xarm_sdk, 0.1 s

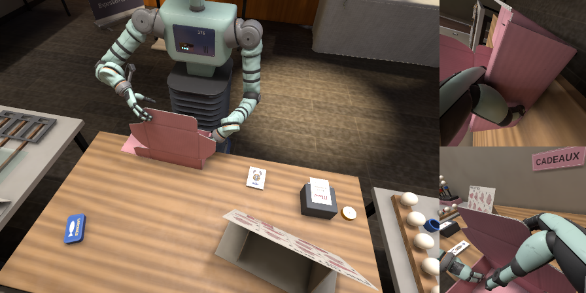R 444 -87 1058, -17 80 -57, 98 21 0, 80, tips 13 -7 104, 18 86 105, 4 86 105. L 442 125 808, 42 -1 -91, -8 100 -4, 13, tips 13 -29 102, 18 -54 104, 4 -55 104. Base. Camera 1068 286 1689, -62 -9 -78, -19 98 4
right.set_servo_cartesian([444.3, -86.9, 1058.2, 179.8, -55.0, 102.2])
right.set_gripper_position(846)
right.move_thumb(12.5, -7.2, 104.2)
right.move_index(17.8, 85.6, 105.1)
right.move_middle(3.7, 85.7, 105.3)
left.set_servo_cartesian([441.5, 124.8, 808.0, -177.3, 24.5, -174.3])
left.set_gripper_position(132)
left.move_thumb(12.9, -29.4, 102.4)
left.move_index(17.6, -53.7, 103.9)
left.move_middle(3.6, -55.4, 103.9)
base.move(0.0, 0.0, 0.0)

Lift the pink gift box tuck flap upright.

right.set_servo_cartesian([444.1, -87.2, 1058.2, 179.8, -55.0, 102.2])
right.set_gripper_position(844)
right.move_thumb(12.6, -6.8, 104.6)
right.move_index(17.8, 85.9, 105.5)
right.move_middle(3.7, 85.1, 105.3)
left.set_servo_cartesian([443.7, 128.0, 808.7, -177.5, 25.5, -173.4])
left.set_gripper_position(0)
left.move_thumb(14.9, -48.4, 95.4)
left.move_index(16.6, -40.7, 99.9)
left.move_middle(3.6, -47.4, 101.9)
